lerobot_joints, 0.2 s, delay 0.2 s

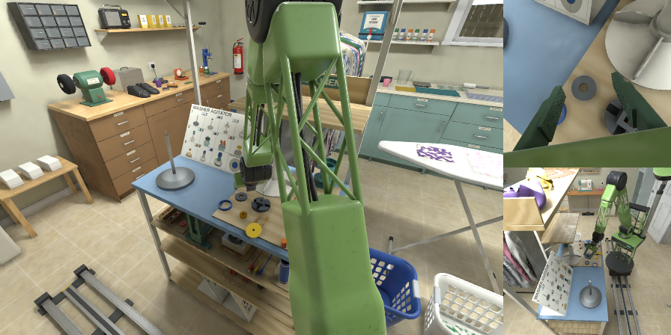R joints 2 28 135 1 -23 -1, 759 -29 83, 64 -3 -77, -4 -100 0, 71. Torso joints 566. Base. Head -17 33. Camera 26 169 667, 80 -25 -55, -29 -96 0
{"j1.pos": 2.3, "j2.pos": 27.8, "j3.pos": 134.9, "j4.pos": 0.6, "j5.pos": -22.8, "j6.pos": -0.5, "grip.pos": 68, "t1.pos": 565.6, "forward.pos": 0.0, "left.pos": 0.0, "turn_left.pos": 0.0, "pan.pos": -17.1, "tilt.pos": 33.1}

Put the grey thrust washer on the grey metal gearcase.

{"j1.pos": 1.0, "j2.pos": 30.5, "j3.pos": 135.0, "j4.pos": 0.3, "j5.pos": -28.1, "j6.pos": -0.2, "grip.pos": 67, "t1.pos": 565.7, "forward.pos": -0.1, "left.pos": -0.1, "turn_left.pos": 0.0, "pan.pos": -17.1, "tilt.pos": 33.1}
